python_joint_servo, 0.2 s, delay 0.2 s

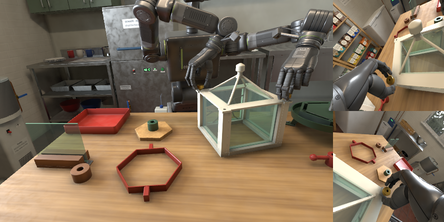R joints 137 2 -114 94 -65 104 -21, 439 -37 188, 0 0 -100, 16 -99 0, 31, tips 15 24 125, 24 70 126, 7 70 126, -10 41 66, -22 39 60. L joints 116 44 -98 79 112 -61 -19, 613 194 188, -1 0 -100, -62 78 1, 31, tips 15 -24 124, 24 -70 125, 6 -69 125, -10 -40 66, -22 -40 58. Torso joints 176. Base. Camera 1163 -196 399, -92 3 -39, 6 100 -7
right.servo_j([2.396, 0.032, -1.989, 1.649, -1.140, 1.814, -0.367])
right.gripper.move(0.031)
right.move_thumb(0.015, 0.024, 0.125)
right.move_index(0.024, 0.070, 0.126)
right.move_middle(0.007, 0.070, 0.126)
right.move_ring(-0.010, 0.041, 0.066)
right.move_little(-0.022, 0.039, 0.060)
left.servo_j([2.022, 0.770, -1.704, 1.379, 1.955, -1.059, -0.338])
left.gripper.move(0.031)
left.move_thumb(0.015, -0.024, 0.124)
left.move_index(0.024, -0.070, 0.125)
left.move_middle(0.006, -0.069, 0.125)
left.move_ring(-0.010, -0.040, 0.066)
left.move_little(-0.022, -0.040, 0.058)
torso.move(0.176)
base.move(0.000, 0.000, 0.000)

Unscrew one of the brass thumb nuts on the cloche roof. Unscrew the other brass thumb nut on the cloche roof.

right.servo_j([2.327, -0.015, -2.068, 1.369, -0.796, 1.919, 0.119])
right.gripper.move(0.032)
right.move_index(0.024, 0.071, 0.126)
right.move_middle(0.007, 0.069, 0.126)
right.move_ring(-0.010, 0.040, 0.066)
right.move_little(-0.021, 0.039, 0.059)
left.servo_j([1.900, 0.587, -1.537, 0.960, 2.200, -1.480, -1.142])
left.gripper.move(0.030)
left.move_index(0.024, -0.069, 0.125)
left.move_little(-0.021, -0.039, 0.060)
